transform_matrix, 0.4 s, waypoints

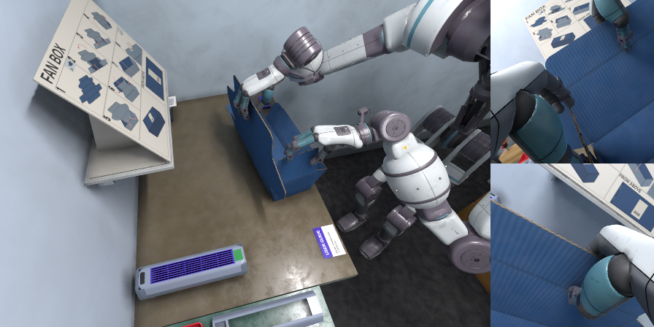R 629 -355 273, 17 -5 -98, 93 -32 18, 0, tips 19 57 148, 32 71 153, 6 75 155. L 570 -149 226, 51 -23 -83, -77 31 -56, 83, tips 21 -6 153, 30 -110 155, 6 -110 155. Base. Camera 967 203 846, -29 -54 -79, -86 51 -3
right matrix: 0.323 0.931 0.171 0.629 0.946 -0.318 -0.054 -0.355 0.004 0.180 -0.984 0.273; gripper: 0.000; thumb: 0.019 0.057 0.148; index: 0.032 0.071 0.153; middle: 0.006 0.075 0.155
left matrix: -0.385 -0.768 0.512 0.570 -0.923 0.312 -0.226 -0.149 0.013 -0.560 -0.829 0.226; gripper: 0.083; thumb: 0.021 -0.006 0.153; index: 0.030 -0.110 0.155; middle: 0.006 -0.110 0.155
base: 0.000 0.000 0.000

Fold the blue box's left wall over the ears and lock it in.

right matrix: 0.324 0.934 0.154 0.628 0.946 -0.320 -0.047 -0.354 0.006 0.161 -0.987 0.263; thumb: 0.025 0.078 0.138; index: 0.030 0.053 0.145; middle: 0.006 0.061 0.149
left matrix: -0.259 -0.911 0.321 0.568 -0.966 0.242 -0.093 -0.168 0.007 -0.334 -0.942 0.198; gripper: 0.084; thumb: 0.022 -0.006 0.153
